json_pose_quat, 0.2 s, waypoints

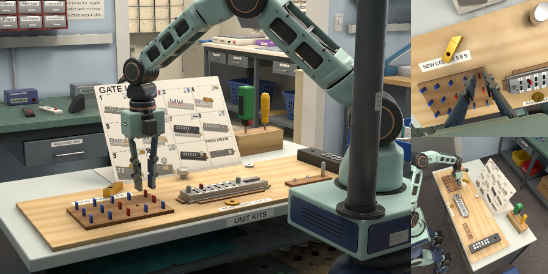R 480 320 942, -1 0 -100, 1 -100 0, 24. Base. Camera -841 912 1395, 84 -49 -23, -50 -86 0
{"arm": {"position": [0.480, 0.320, 0.942], "rotation": [0.001, 1.000, 0.003, -0.005], "gripper": 0.024}, "base": [0.000, 0.000, 0.000]}

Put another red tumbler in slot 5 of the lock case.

{"arm": {"position": [0.480, 0.321, 0.929], "rotation": [-0.002, 1.000, 0.002, -0.002]}}
